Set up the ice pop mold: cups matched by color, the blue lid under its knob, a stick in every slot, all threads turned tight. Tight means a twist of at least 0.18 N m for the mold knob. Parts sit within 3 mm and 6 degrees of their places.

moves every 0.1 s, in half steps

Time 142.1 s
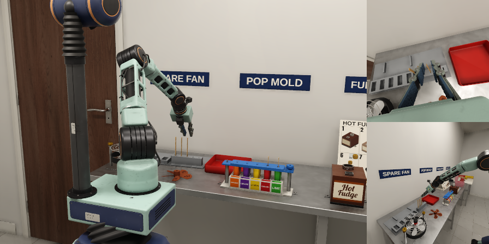C512 R506611705520575563595500470023e453515595

R497520522496500501500
R498530521496500501500
R499536513
R502534506
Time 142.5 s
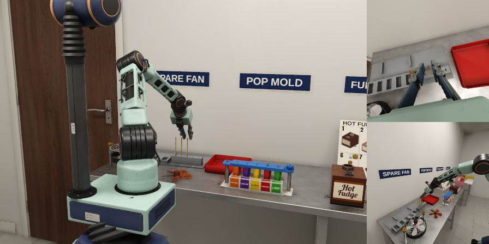C512 R506617709519577561595500470023e452521600

R500528503500500500500
R499516498
hold
hold
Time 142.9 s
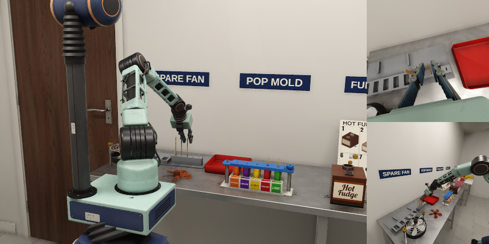C512 R505621709519577561595500470023e453522601

R500500500
R500500500500500500477
hold
R500500500
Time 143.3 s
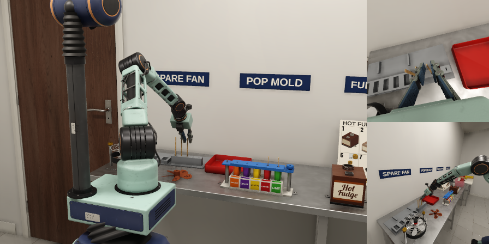C512 R505621709519577561595500470014e453522601

hold
hold
hold
hold
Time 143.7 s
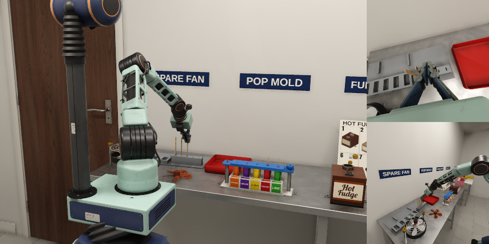C512 R505621709519577561595500470001e453522601

hold
R500482500
R500464500
R500452500
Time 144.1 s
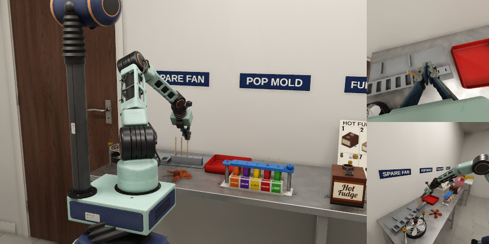C512 R506616709519577561595500470001e452521600

R502452499
R517454483
R534458462
R552460442
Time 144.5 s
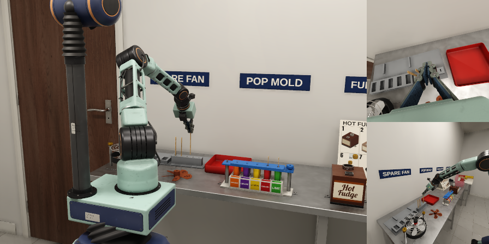C512 R511606704520577561595500470001e452516595

R563462430
R567464426500502500500
R567468426
R566470424
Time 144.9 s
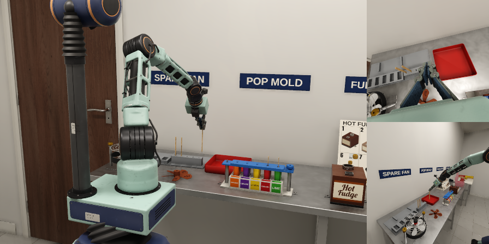C512 R525598688520576562595500469001e460506585

R569468422
R569468422
R569470422500502500500
R569470425500504500500
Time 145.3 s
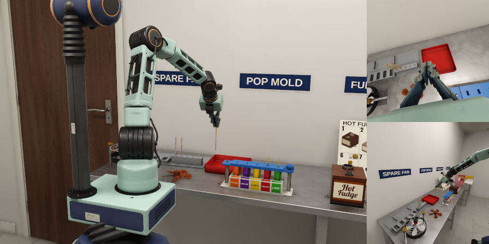C512 R539592672520576562595500469001e468499574

R569472425502504499500
R569480425502504499500
R572486423
R575492423500502500500e525498487
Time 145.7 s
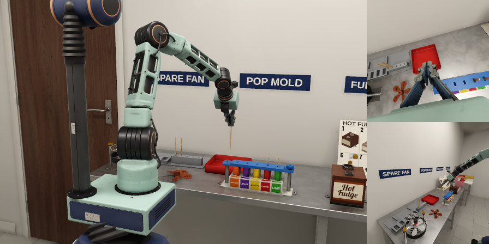C512 R556587653522575562594500466001e473495567

R577500422500502500500
R572506425500502500500
R575508423
R570510429500502500500
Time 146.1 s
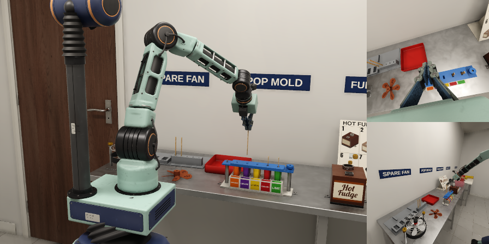C512 R572588636523575562594500465001e481496566

R563512437
R541518458
R520522480500502497500
R505516494
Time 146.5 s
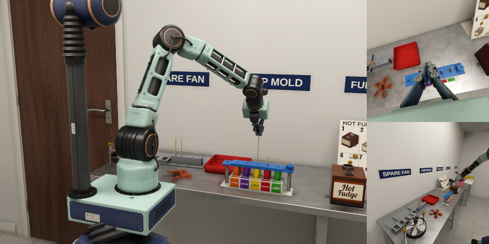C512 R580592629524574562593500464001e487498567

R502506499500500500500
R500500500
hold
hold
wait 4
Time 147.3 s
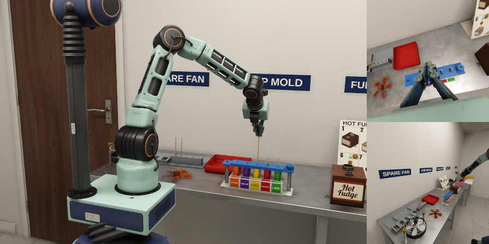C512 R580592629524575562593500465001e488499567

R498506501
R497512500
R499520498
R502526499
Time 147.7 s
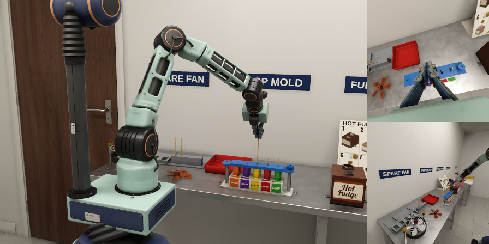C512 R580595628524575562593500465001e488499567

R501538502
R500550500
R500558500
R500564500
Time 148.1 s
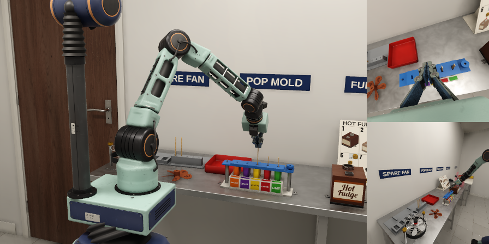C512 R580607629524575562594500465001e492502571

R500564500
R499558498
R499548498e517522523
R500532500
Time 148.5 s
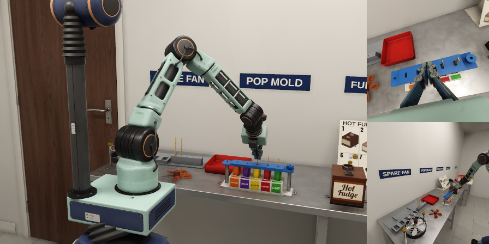C512 R580618628523575562593500465001e497507576

R500514500
hold
R500500500
hold
R500500500500502500510
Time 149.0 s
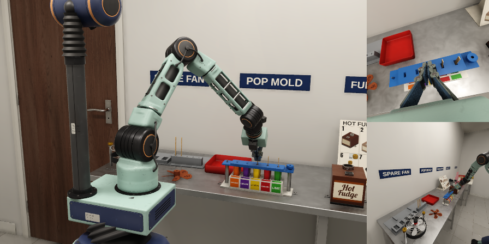C512 R580619628524575562593500464001e498508577

R500500500500502500509
R500500500500500500500
hold
R500496500
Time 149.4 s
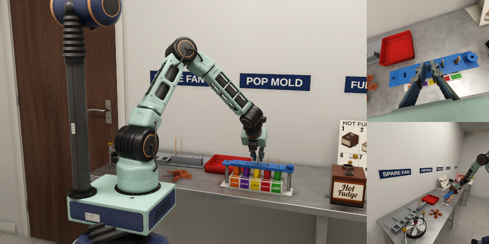C512 R580619628524575562593500464015e498508577

R500478500
R498458504
R486450515
R471454531
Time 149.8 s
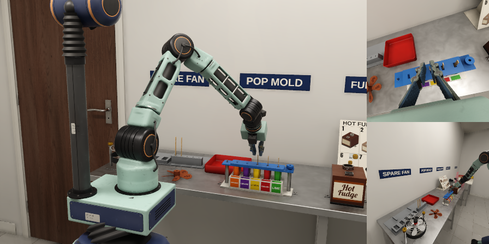C512 R579612630524575562593500464015e494505574

R450462554498498501500
R436468569498498501503
R429474576500498500500
R425478577500498500505
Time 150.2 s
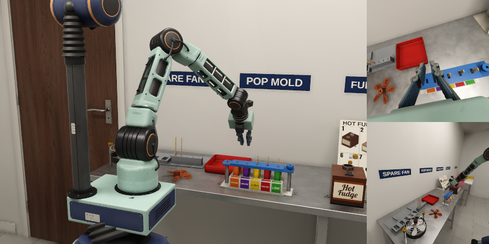C512 R566605643523575562594500465018e484500572

R424486575
R425492574498498501500
R422500577
R419506576500498500500
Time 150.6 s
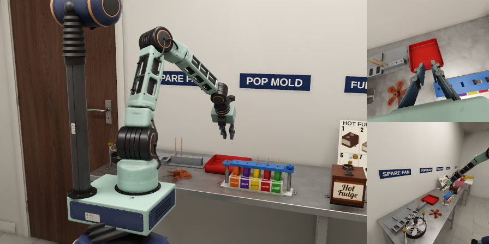C512 R549603660522576561594500466020e475500574

R421510572500498500500e462510526
R421510572500498500503
R421510572498498501500
R420508573498498501500
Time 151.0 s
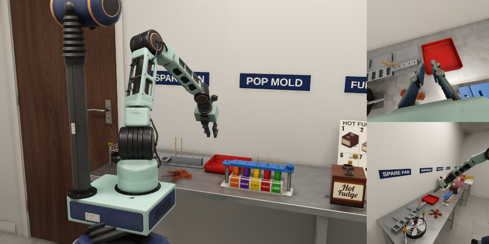C512 R532605676521576561595500467023e467502580

R423508574500498500500
R424508573500498500500
R424510575500498500500
R422512577500498500500
